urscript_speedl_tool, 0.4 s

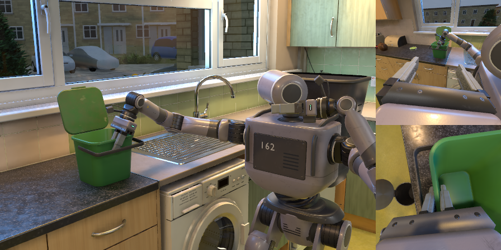R -300 435 1573, -40 87 -28, -72 -12 68, 14. L 295 242 1320, -91 10 41, 42 20 88, 94. Camera 586, 0 21 98, 100 1 0

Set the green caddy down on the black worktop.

speedl(in_tool([-0.002, 0.000, 0.007, 0.02, 0.01, 0.01]), a=5) # right
rq_move(167) # right
speedl(in_tool([0.000, 0.000, 0.000, 0.00, 0.00, 0.00]), a=5) # left
rq_move(0) # left
